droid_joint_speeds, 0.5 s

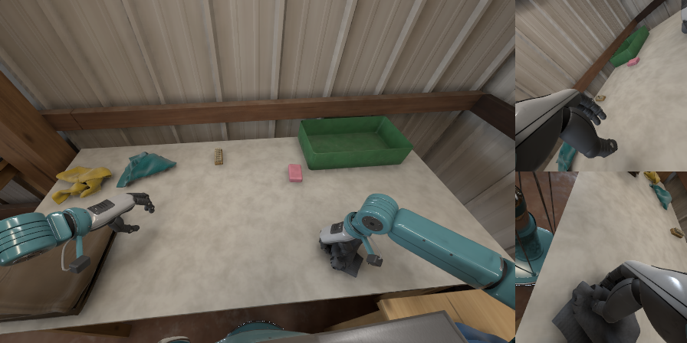R joints 9 52 -33 117 48 -74 -15, 306 -279 27, -23 -33 -92, 52 75 -40, 8, tips 16 38 122, 21 61 124, 4 62 124. L joints 68 77 -97 119 33 -16 41, 435 264 143, 21 -15 -97, -79 56 -26, 41, tips 15 -19 125, 21 -74 125, 4 -74 125. Torso joints 378. Base. Head -8 48. Camera 124 -11 633, 66 -9 -74, -14 -99 0

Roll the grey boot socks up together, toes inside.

[-0.03, 0.04, 0.02, 0.03, 0.02, 0.01, 0.00, 1.00, 0.001, 0.005, -0.001, 0.000, -0.004, -0.001, 0.001, -0.002, -0.001, 0.00, 0.00, 0.00, 0.00, 0.00, 0.00, 0.00, 0.58, 0.000, 0.000, 0.000, 0.000, 0.000, 0.000, 0.000, 0.000, 0.000, 0.000, 0.000, 0.000, 0.000, 0.00, 0.00]
